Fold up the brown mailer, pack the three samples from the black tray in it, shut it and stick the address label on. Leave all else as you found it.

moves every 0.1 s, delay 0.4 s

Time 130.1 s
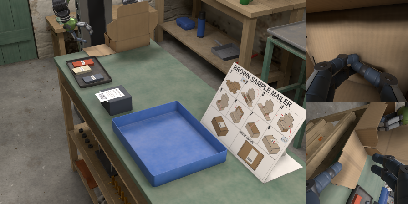C533 R404733799581559492559419501054t500464646i512536647m488534647e362686890 L466749810473593476585535539000t500498641i512495644m488498645e462677901

R528517502490482504500 Lt500506502i500500502m500498501
R519518500491485504500 Lt500505502i500500502m500498501
R510514499 Lt500499500i500504500m500502499
Lt500490495i500511497m500510495
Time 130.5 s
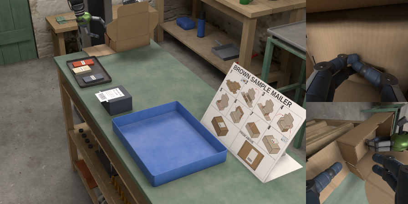C533 R423729804576564506560426529055t500464646i512536647m488536647e363686887 L466749810473593476585535539000t500499641i512495644m488497645e462677901

R502503500499499501500 Lt500482488i500518492m500517490
Lt500482488i500519492m500517490
Lt500484490
Lm500516492
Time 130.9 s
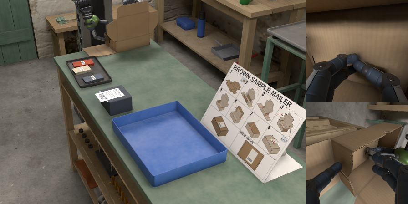C533 R431734805572568513556432547055t500464646i512536647m488536647e365686884 L466749810473593476585535539000t500502642i512494644m488496646e462677901

hold
hold
R501500501 Lt500485491
R502500500 Lt500490494i500514495m500511494
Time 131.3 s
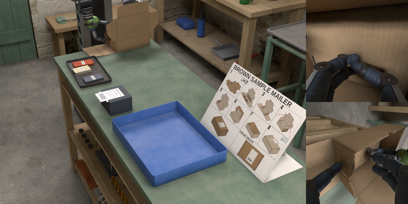C533 R431735805571569513556433549055t500464646i512536647m488536647e365686884 L466750810473593476585535539000t500497640i512495643m488498644e462677901

Lt500496498i500509498m500507497
Lt500502501i500504501m500502500
Lt500507503i500500502m500497501
Li500500502m500497501
Lt500505502i500500502m500497501
R495491499502502500500
R485476495506506500500 Lt500496498i500507499m500505498
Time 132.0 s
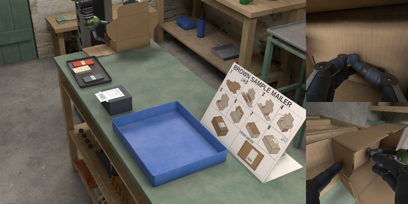C533 R432735805571569513556433549055t500464646i512536647m488536647e365686884 L466749810473593476585535539000t500500641i512494644m488497645e462677901

R471469493511512499500 Lt500486492i500515495m500513493
R458474493517518499500 Lt500482488i500519492m500517490
R449487497519521498500 L501508503t500484490
R444501502517521498500 L501506503
